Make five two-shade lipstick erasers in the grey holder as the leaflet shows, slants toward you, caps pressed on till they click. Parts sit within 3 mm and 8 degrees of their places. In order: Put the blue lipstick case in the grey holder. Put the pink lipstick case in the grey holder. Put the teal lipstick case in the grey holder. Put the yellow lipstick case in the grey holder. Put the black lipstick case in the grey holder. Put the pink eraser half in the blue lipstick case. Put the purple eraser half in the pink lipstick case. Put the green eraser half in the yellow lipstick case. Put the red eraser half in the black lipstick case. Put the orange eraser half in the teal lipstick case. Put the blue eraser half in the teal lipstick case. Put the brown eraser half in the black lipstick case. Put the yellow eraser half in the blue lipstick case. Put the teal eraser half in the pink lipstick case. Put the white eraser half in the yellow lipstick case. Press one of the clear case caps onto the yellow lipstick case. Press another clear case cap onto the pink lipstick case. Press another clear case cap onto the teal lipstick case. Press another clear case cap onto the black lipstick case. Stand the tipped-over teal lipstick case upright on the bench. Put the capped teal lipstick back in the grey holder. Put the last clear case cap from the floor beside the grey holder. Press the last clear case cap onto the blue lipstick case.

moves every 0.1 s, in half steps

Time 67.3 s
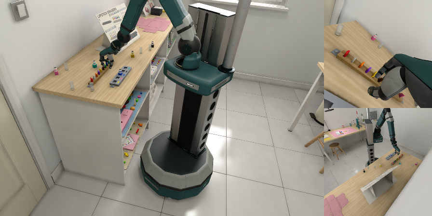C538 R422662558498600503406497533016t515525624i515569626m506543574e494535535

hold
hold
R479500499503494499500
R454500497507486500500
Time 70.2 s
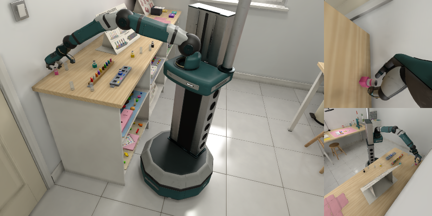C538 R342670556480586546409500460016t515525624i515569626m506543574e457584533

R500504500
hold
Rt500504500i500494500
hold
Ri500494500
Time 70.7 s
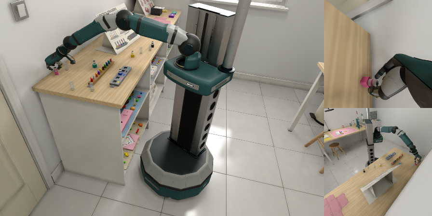C538 R342670557479586546409500460011t515528624i515565626m506543574e456585533

Rt499503501i500494500
Rt500503500i501494500
Rt500504500i501494500
Rt500501500i500497500
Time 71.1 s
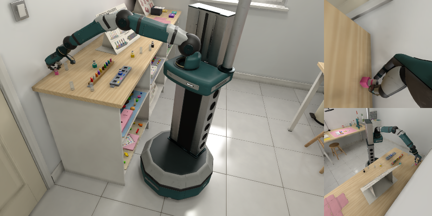C538 R342670557479586546409500460006t515530625i516560626m506543574e456585533

Rt500505499i500495498m500500499
Rm500500497
Rt501507498i501494498
Rm500500497
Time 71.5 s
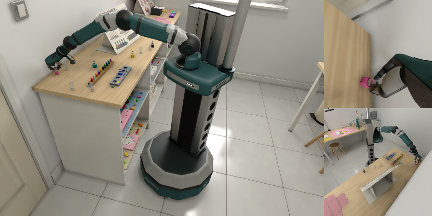C538 R342670557479586546409500460005t515530625i516559625m506543572e456585533

hold
Rt500506499m500500497
hold
R500502500
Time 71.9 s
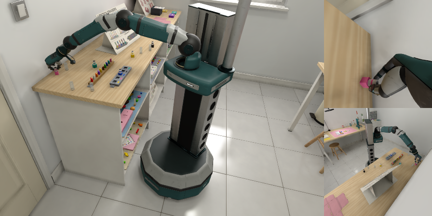C538 R342670557479586546409500460005t515531625i516559626m506544569e456585533

R499502502496504500500
R499500502488512500500
R501500503482518498500
R500500504478522498500
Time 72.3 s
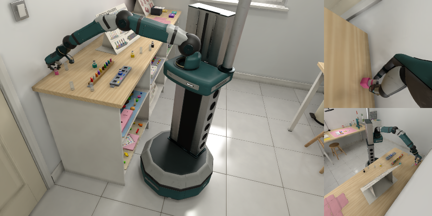C538 R342670557482589543406498465005t514531625i516559626m506544569e456586533

R497498505478524498500
R497498505478524498500
R498500503478524498500
R498500503478526498500t503506499
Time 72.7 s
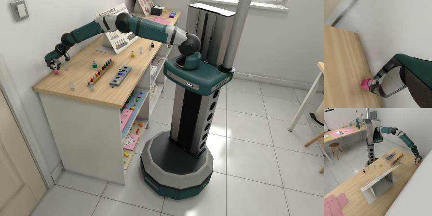C538 R342670557491596528401496484005t514531625i516559626m506544568e456589535

R498500503478526498500
R500500504478526498500
R500500504478526498500
R498500503479526499500
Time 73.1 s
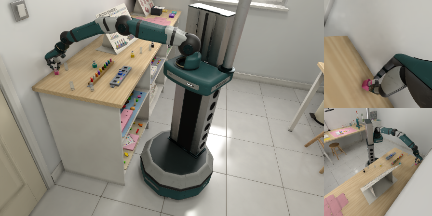C538 R342670557497599513400497505005t515531625i516559626m506543568e455592536

R498502503481524497500
R501500503482522498500
R501500503487518499500t500503499i500497499
Rt499500500i500499500
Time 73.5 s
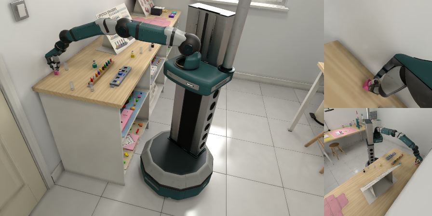C538 R342670557500600500402500521005t516531625i516559626m506543568e455596536

Rt500498500i500502500
Rt500496500i499504500
Rt500496500i499505500
Ri499505500
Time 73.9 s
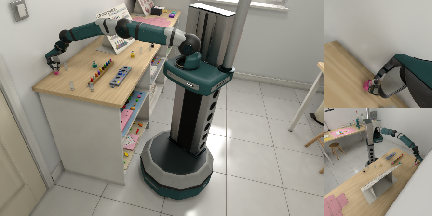C538 R342670557500600500402500522010t515527625i515562626m506543568e455596537

R500500500t500501500i500503500m500500502
hold
Rm500500502
Rm500500502
Rm500500502
Rt500501499m500500502
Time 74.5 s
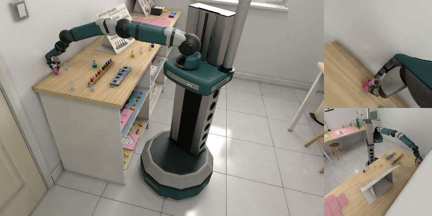C538 R342670557500600500402500522011t515528625i515565626m507543571e455596537

Rm500500502
Rm500500502
R504498498
R504496498t500504500i501493499
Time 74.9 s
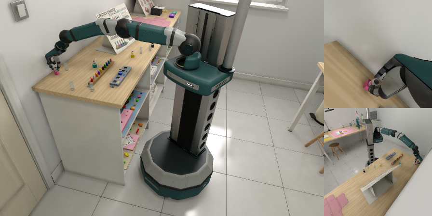C538 R342670557500600500402500522010t515529624i515565626m507543574e455595537

hold
Ri500494500
Rt499500500i499500500
Rt500504499i500496499m500500499
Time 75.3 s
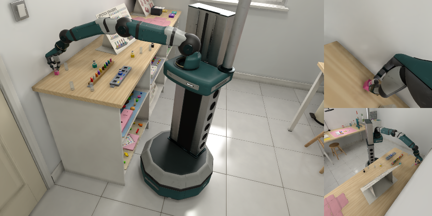C538 R343670557500600500402500521006t515531624i515561626m507543574e455594536

Rm500500497
R500494500t501506498i501494498
R500480500m500500497
R500458500m500500497
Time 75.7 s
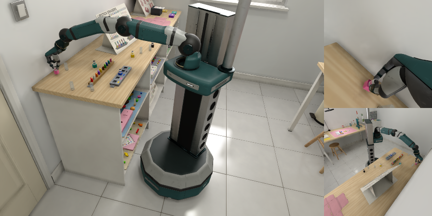C538 R343667557500600500402500521005t515531624i516559625m507543571e455593536

R500440500t500505499m500500497
R501440498m500500497
R501450498
R500468500
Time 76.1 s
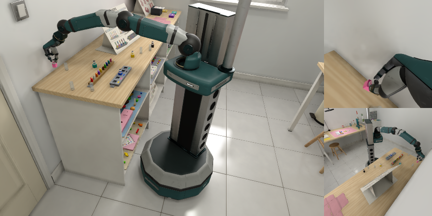C538 R343656557500600500402500521005t515531624i516559625m507544567e457587536

hold
hold
hold
R501500498 B500500503
B500500513
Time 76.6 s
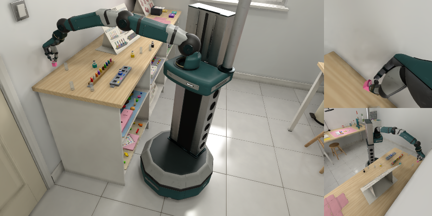C538 R343655557500600500402500521005t515531624i516559625m507544567e457586536

B500500528
R500498496 B500500543
B500500556
R499500497 B500500565
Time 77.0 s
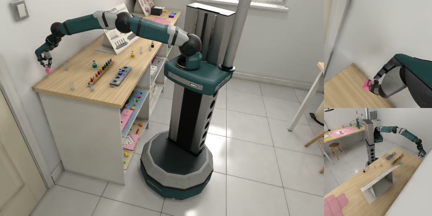C538 R341655532500600500400500510005t515531624i516559625m507544567e457586525

B500500571
R501500498 B500500575
R501498498 B500500574
B500500571
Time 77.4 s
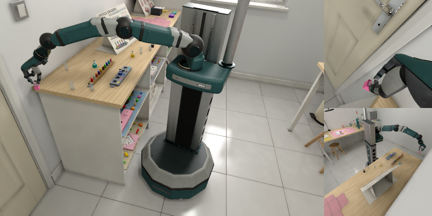C538 R345655488500600500401500488005t515531624i516559625m507544567e460586506

B500500565
R499500502 B500500555
B500500542
B500500528
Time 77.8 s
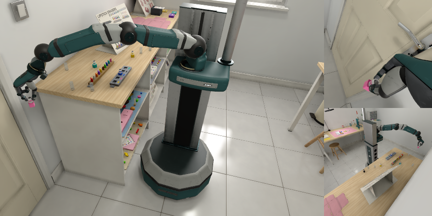C538 R355655455500600500404500472005t515531624i516559625m507544567e465586491

R499500502 B500500513
R500500504
hold
hold
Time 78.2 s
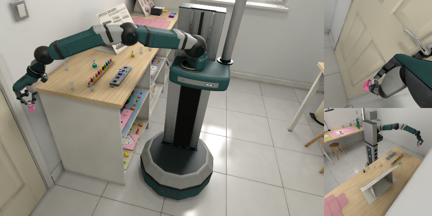C538 R356655451500600500405500470005t515531624i516559625m507544567e466586490

hold
R514500516500502500500
R528500537500504500500
R549496560500506500500
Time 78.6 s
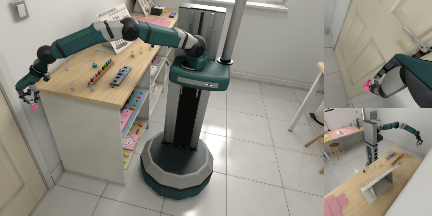C538 R359655455500600500404500471005t515531624i516559625m507544567e467579491

R565498576500508500500
R572498584500510500500
R573500585499512497500
R573500585499512497500
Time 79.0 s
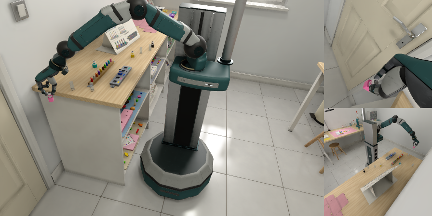C538 R371655469499600499403499477005t515531624i516559625m507544567e475558499

R572500587501512498500
R573500590501512498500
R572500587499514497500t501506499i500496499m500501499
R571500589499514497500
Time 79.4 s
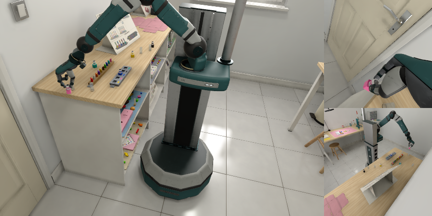C538 R387655487499600499401499486005t515531624i516559625m507544567e484546506

R571500589501514498500
R571500589501516498500
R570500591499518497500
R570498591499518497500
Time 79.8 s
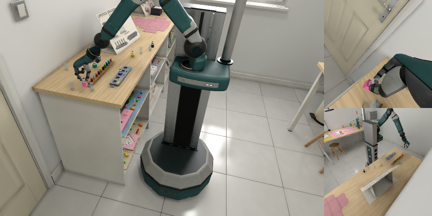C538 R404654507499600499400499499005t515532624i516560625m507545566e493538513

R572500592501518498500
R573500590500520500500
R572500592500522500500
R570500591501522498500
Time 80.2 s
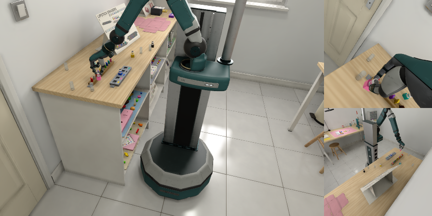C538 R419654526499600498401499514005t515532624i516560625m507545566e502532520

R572500592499522497500
R570498591501524498500
R567500588501524498500
R553510570501520498500
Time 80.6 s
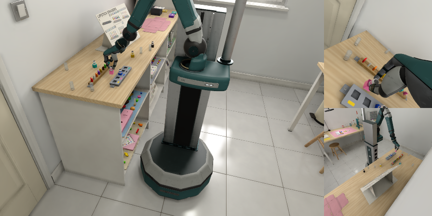C538 R432654541499600498404499528005t515532624i516560625m507545566e510528525

R535524549501514498500
R519534529
R509540515
R503538507
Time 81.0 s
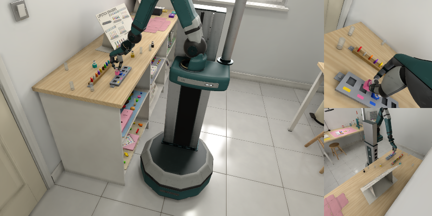C538 R439660550499600499407500536005t515532624i516560625m507545566e507531529

R500534504500502500500
R501520503
R502508501
hold
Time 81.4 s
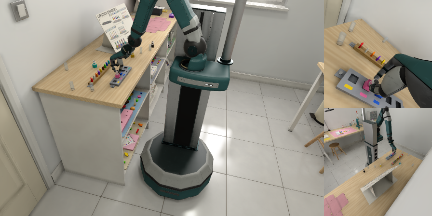C538 R439665550499600499407500537005t515532624i516560625m507545566e503533530

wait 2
R500500500
R500502500
R500506500
R500510500
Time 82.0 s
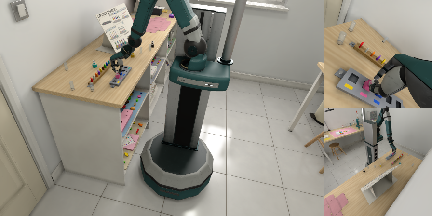C538 R439666550499600499407500537005t515532624i516560625m507545566e502533531

R500510500
R500510500
R501512498
R500510500
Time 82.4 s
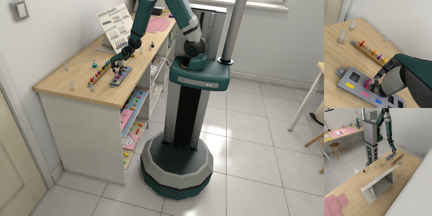C538 R439668550499600499407500537005t515532624i516560625m507545566e500535531

R500506500
hold
hold
Rt500502499i500497499
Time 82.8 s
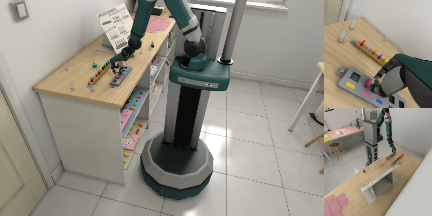C538 R439669550499600499407500537005t516532624i516560625m507545566e500535531

Rt500499500i500499500
Rt500498500i500502500
Rt500496500i500504500
Rt500493500i500508500m500500502
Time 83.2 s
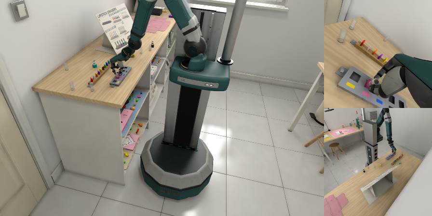C538 R439669550499600499407500537008t515530624i516562625m507545566e500535531

Rt500495500m500498504
Rm500499505
Rm499500505
R500498500m499500502
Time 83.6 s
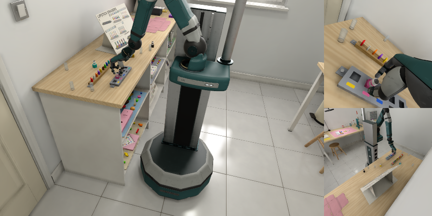C538 R439669550499600499407500537015t515525624i515569626m507543571e500535532

Rm500500502
R500488500m500500502
R497472501
R481462514502502501500
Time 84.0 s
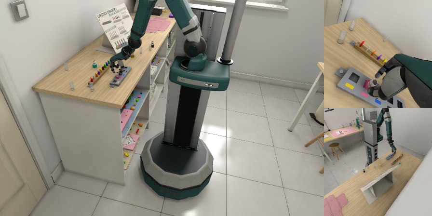C538 R439666550499600499407500537016t515525624i516569626m506543574e502534531

R454468537502504501500
R433478556500506500500
R423490564501506498500
R421498568500506500500
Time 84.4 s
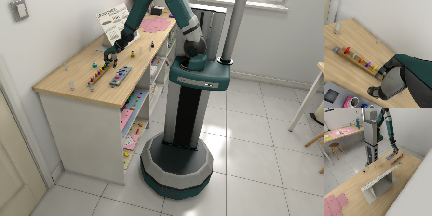C538 R426661560499600499408500540016t515525624i516569626m506543574e500536533

R422500569502506501500
R421500570502504501500
R422500569502504501500
R421500568502504501500
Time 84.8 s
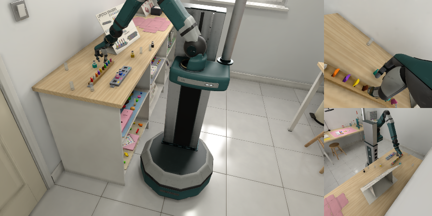C538 R411661573500600499410500543016t515525624i516569626m506543574e491544540

R422500566
R435506556502502501500
R459518538
R481520519
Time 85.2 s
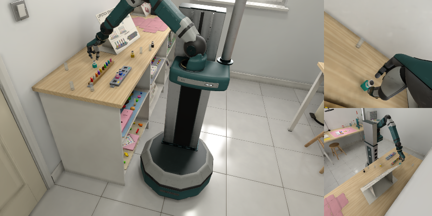C538 R396662585500600500411500545016t515525624i516569626m506543574e484554545

R494512506500500500500
R499502502
hold
hold
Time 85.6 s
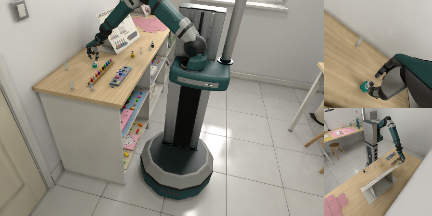C538 R395664587501600500411501545016t515525624i516569626m506543574e483556546

R500512500
R500522500
R500526500
R500522500
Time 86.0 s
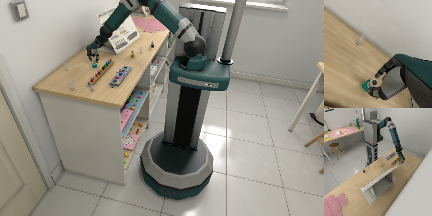C538 R395668587500600500411500545016t515525624i516569626m506543574e482558547

R500514500
hold
hold
Rt500505500i500494500
hold
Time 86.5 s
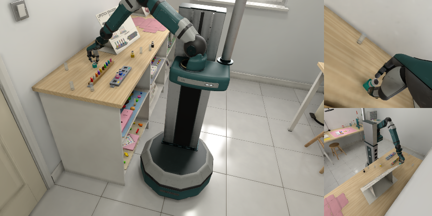C538 R395670587500600500411500545015t515525624i516568626m506543574e481559547

Ri500494500
Rt500504500i500494500
Rt500504500i500494500
Ri501493500
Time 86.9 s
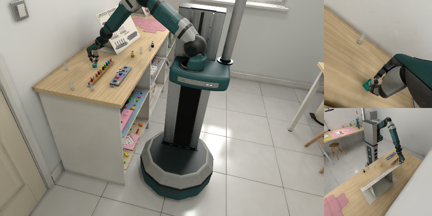C538 R395670587500600500411500545006t515531624i516561626m506544574e481559547

Rt500501500i501497499
Rt500505498i501494497m500500498
R501498498m500500497
R501486498t500508498i500494498
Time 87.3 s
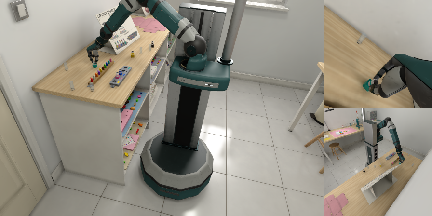C538 R395670587500600500411500545006t515530624i516559625m506544573e481559547

R500470500t501507499m500500497
R500450500i501494499m500500497
R500438500m500500497
R500444500
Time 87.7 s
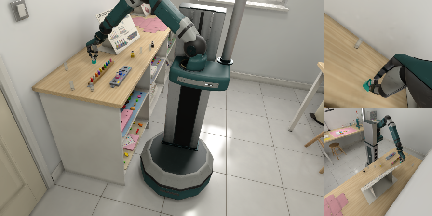C538 R395660587500600500411500545005t515531625i516559626m506544569e484554545

R504460498500500500500m500500497
R520478491
R541492481
R566498469
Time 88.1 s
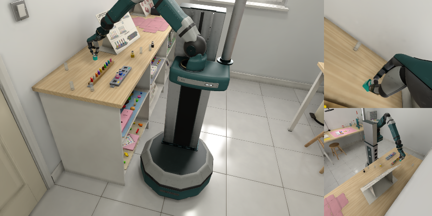C538 R399655585500600500411500545005t515531625i516559626m506544567e489548543

R583500461
R576500463
R555500474
R529502485
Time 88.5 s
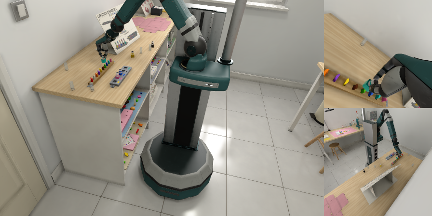C538 R414655578500600501411499545005t515531625i516559626m506544566e497540539

hold
hold
hold
R502500501500502500500 B497500501
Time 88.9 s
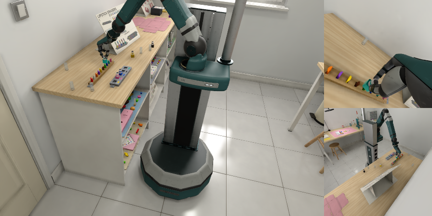C538 R415655577500600500411500545005t515531625i516559626m506544566e497539539

B488500501
R501498503500500500500 B475500501
B462500500
B451500500
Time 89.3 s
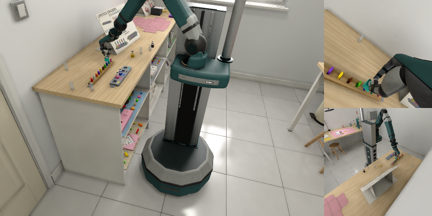C538 R417655586500600500411500545005t515531625i516559626m506544566e500539548

B443500500
B437500501
B436500501
B437500501
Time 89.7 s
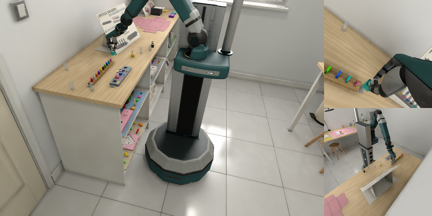C538 R423655611500600500411500545005t515531625i516559626m506544566e506539573

B442500501
B448500500
B458500500
B470500500
